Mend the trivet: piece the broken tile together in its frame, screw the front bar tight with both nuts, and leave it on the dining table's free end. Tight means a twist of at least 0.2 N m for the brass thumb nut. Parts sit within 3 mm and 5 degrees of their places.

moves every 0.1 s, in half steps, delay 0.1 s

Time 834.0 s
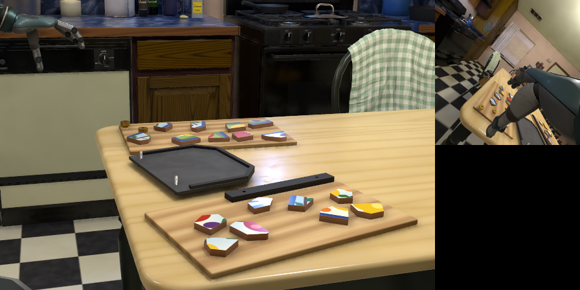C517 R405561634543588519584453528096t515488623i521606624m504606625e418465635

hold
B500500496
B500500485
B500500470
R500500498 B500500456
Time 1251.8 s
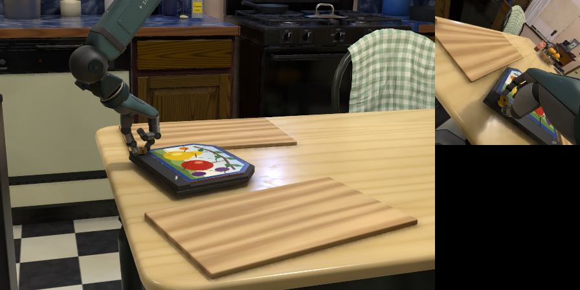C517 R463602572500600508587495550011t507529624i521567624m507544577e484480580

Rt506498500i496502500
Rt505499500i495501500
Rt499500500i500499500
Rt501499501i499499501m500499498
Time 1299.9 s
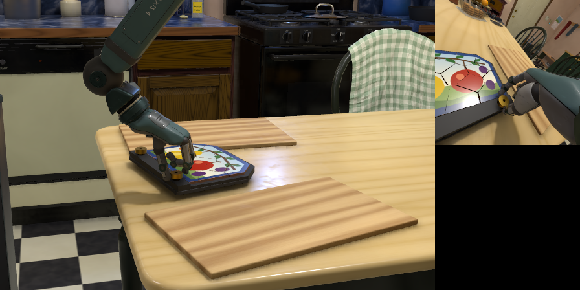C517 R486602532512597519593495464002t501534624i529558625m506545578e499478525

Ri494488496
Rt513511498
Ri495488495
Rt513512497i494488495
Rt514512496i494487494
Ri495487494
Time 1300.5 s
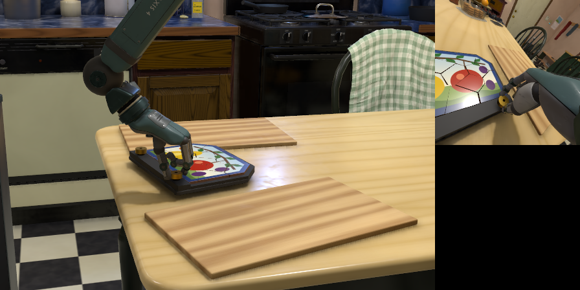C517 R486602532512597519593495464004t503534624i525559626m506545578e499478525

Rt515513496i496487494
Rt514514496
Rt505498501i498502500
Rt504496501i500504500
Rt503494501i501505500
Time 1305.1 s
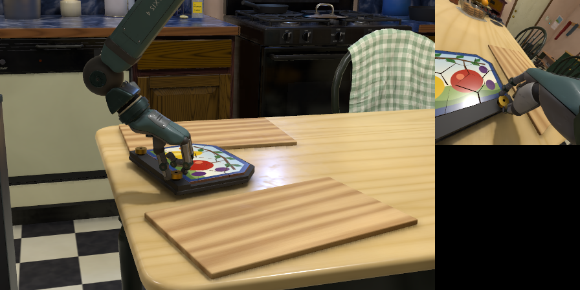C517 R486602532512597519593495464004t501533624i529559625m506545578e499478525

Rt506494500i494507500
Rt512493500i489506500
Rt512495500i488504500
Rt499501500i501500500
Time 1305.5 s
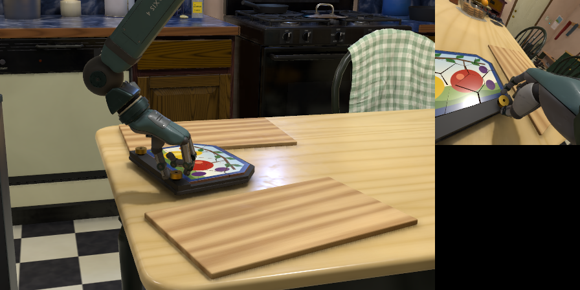C517 R486602532512597519593495464014t509527624i521567625m506545578e499478525

Rt502500500i497501500m500499497
Rt504499500m500499496
Ri496502500m500499497
R500500500498496500500i498501500
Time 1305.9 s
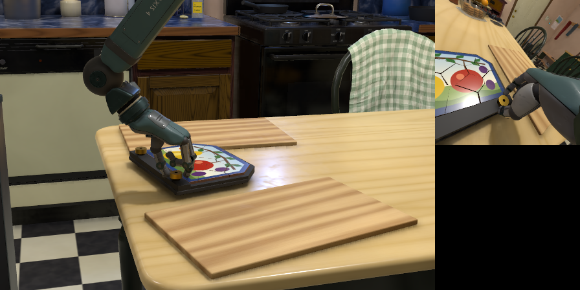C517 R486602532512597519593495464015t514526624i517568625m506544575e499478525

R500500502494490503500
R502498504482476504500
R502498504473462507500
R503498506466452506500
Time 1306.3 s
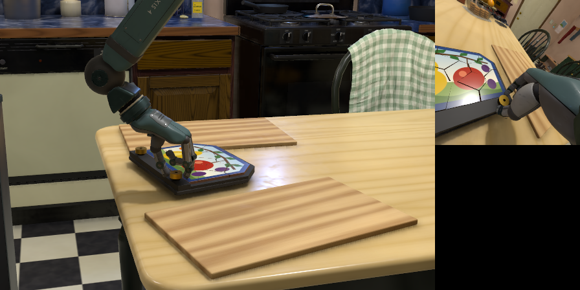C517 R486602533508599511597495476016t515525624i516569625m506544574e500476527

R501500506464450504500
R501500506474462501500
R500500504484478500500t500503500i500497500
Rt500505500i500495500
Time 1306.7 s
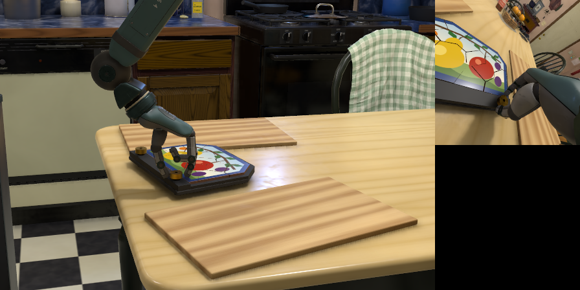C517 R486602533505599491600495508016t515525624i516569625m506544574e500475530

R500500500498496500500i500495500
Rt500499500i500495500
Rt500502499i500498499
Rt500508498i501493498m500500498
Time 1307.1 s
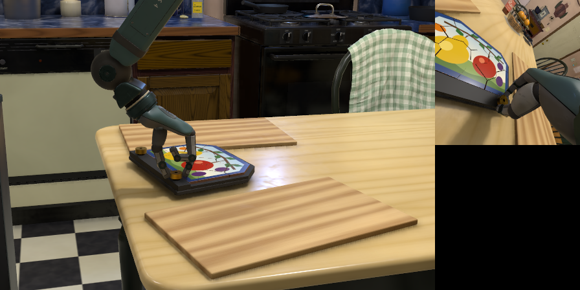C517 R486602533506599489599495511011t515527624i516564625m506544574e500474530

Rt501515496i502488496m500500497
Rt501516496i502486496m500500497
Ri502486495m500500497
Rm500500497
Rm500500497
Rm500500497
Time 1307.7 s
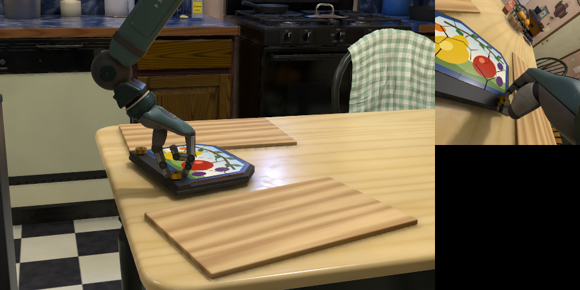C517 R486602533506599489599495511009t515529624i516563625m506544568e500474530

hold
Rt502517495i502484495m500500501
Rt501504499i501496499m500500503
Rt500495500i500505500m500500503
Rt497496500i503504500m500500503
Rt491499500i508501500m500500503
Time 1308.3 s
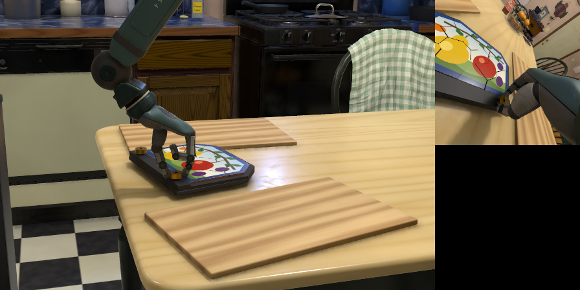C517 R486602533506599489599495511013t515527624i516565625m506544570e500474530

Rt487504500i513496500
Rt487507500i512493500m500501502
Rt493508500i506493499
Rt503511499i498490498m500500502
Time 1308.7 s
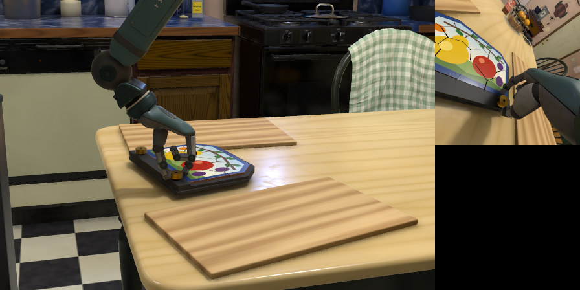C517 R486602533506599489599495511008t500530624i531561625m506544573e500474530

Rt511514498i493486496
Rt513514497i492485495
Rt513509499i493489496
Rt514509498
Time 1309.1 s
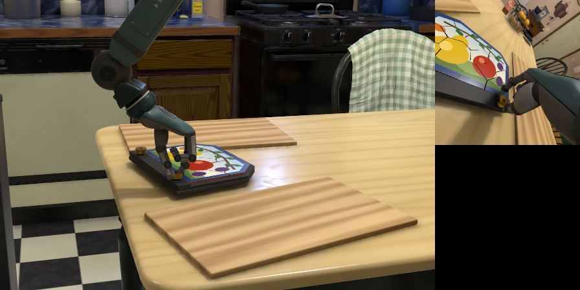C517 R486602533506599489599495511000t502535624i528557625m506544575e500474530

Ri493489495
Rt515511497m500501501
Rt516512496i494488494
Rt517513496i494488494
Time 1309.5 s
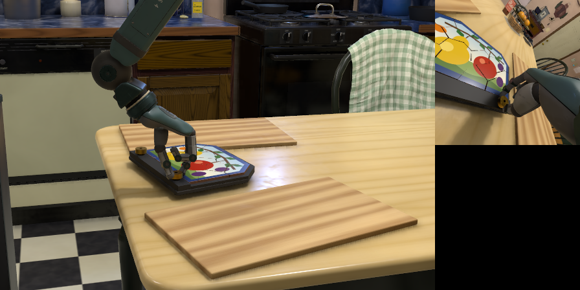C517 R486602533506599489599495512003t502534623i524558625m506545575e500475531

R498498496500502500500t518514496
R497498494
Ri498486495
Rt514495501i496504500
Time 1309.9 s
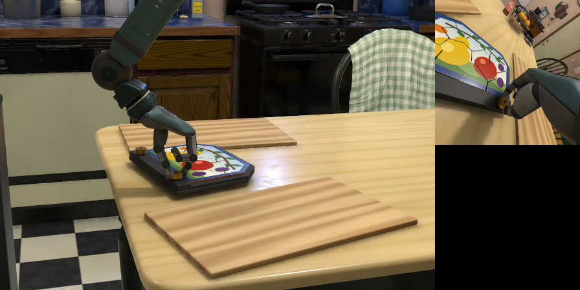C517 R486602533506599490599495511006t503532623i518561625m506545576e500475531

Rt513493501i498507500
Rt509493501i500506500
R500500500t498498500i506502500
Rt489502500i511498500
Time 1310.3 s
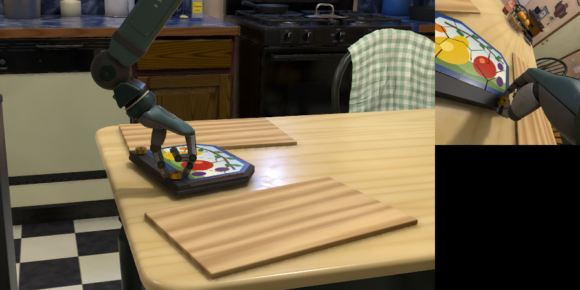C517 R486602533506599489599495511016t513525624i518567625m506545576e500475530

R500500498t486507500i513494500
Rt490508500i509492500
Rt499510500i502491499
Rt508513499i495487497
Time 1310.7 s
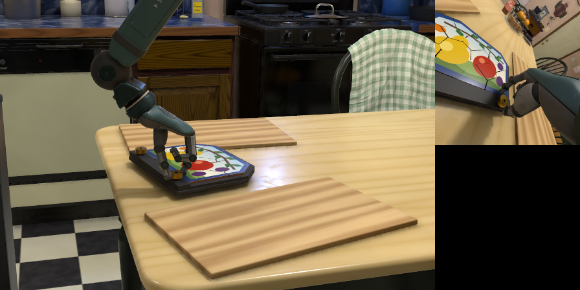C517 R486602533506599489599495511004t500533624i531559625m506545576e500475530

Rt513515498i492485495
Rt514509499i493488496
hold
Rt513509498
Rt513510497i493488494
Rt514511497
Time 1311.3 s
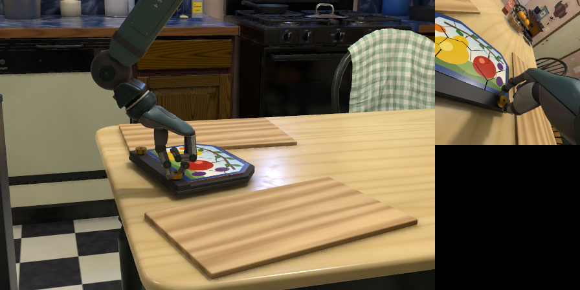C517 R486602533506599490599495511002t503534624i527557625m506545576e500475530

Ri494488494
Rt515512497
Rt516513496i496488494
hold
Rt512513497i497488495
Rt509504499i498496498
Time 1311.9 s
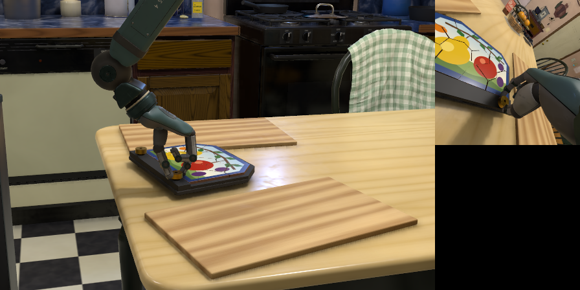C517 R486602533506599490599495511004t503533623i523559624m506545576e500475531

Rt506495501i499505500
Rt506493501i499507500
Rt506494501i498505500
Rt505497500i497503500
Rt506498500i496502500
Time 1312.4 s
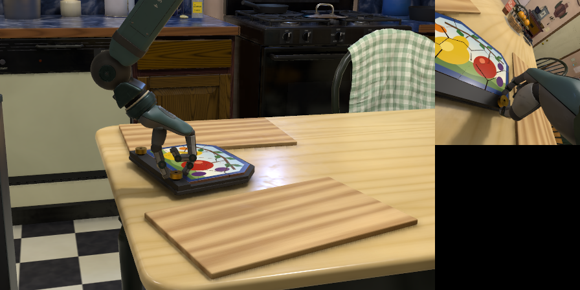C517 R486602533506599490599495511015t509526624i521566624m506545576e500475530

Rt505499500i496501500
Rt499500500i499500500
Rt501500501i498501501m500499499
Ri498501501
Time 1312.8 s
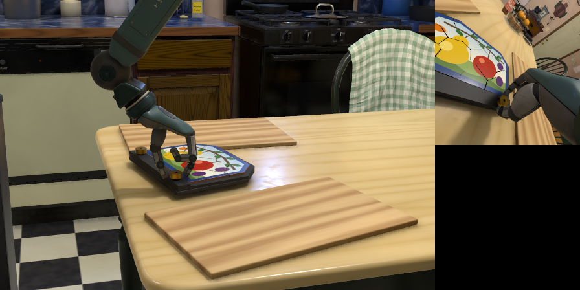C517 R486602533506599489599495511017t513525624i517568625m506545575e500475530

Rt502499500i498502500
R500496500i499501500
R500492500
R500482500
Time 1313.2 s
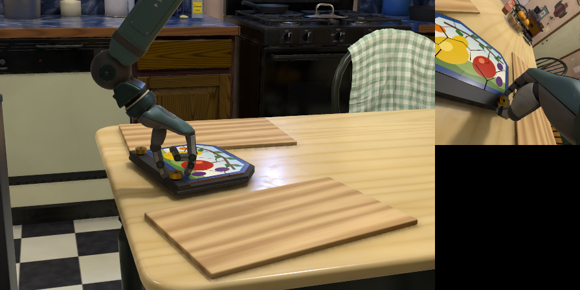C517 R486601533506599489599495511018t515524624i515570625m506544575e500474530

R500468500t501494500i500506500
R502452502502502502500t501482500i500518500
R505442506504504504500t500482500i500518500
R505436511506504503500
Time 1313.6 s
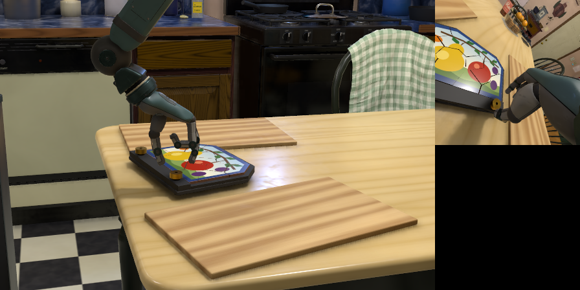C517 R486592533505599491600496509040t515510624i515585626m506544575e501464531

R508436515508504503500
R510434519509504505500
R512436521509504505500
R510444519508502503500
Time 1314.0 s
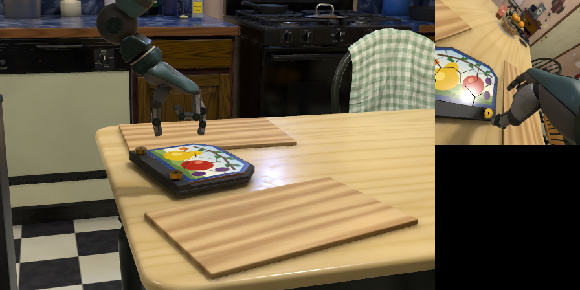C517 R488578538501600497600499506047t515504624i515589625m506544575e500447534

R508456517506502503500
R505470511
R503484506
R502494502
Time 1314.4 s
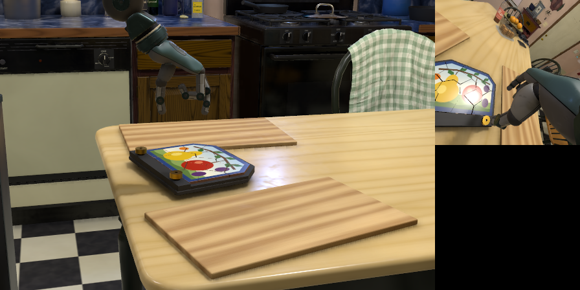C517 R489571540500600500600500505047t515504624i515589625m506544575e498438537

hold
hold
hold
hold
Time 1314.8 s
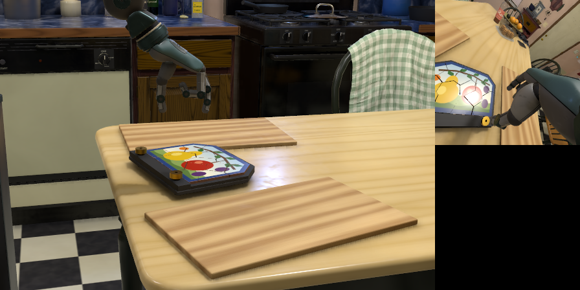C517 R489571540500600500600500505047t515504624i515589625m506544575e498438537

hold
hold
hold
hold
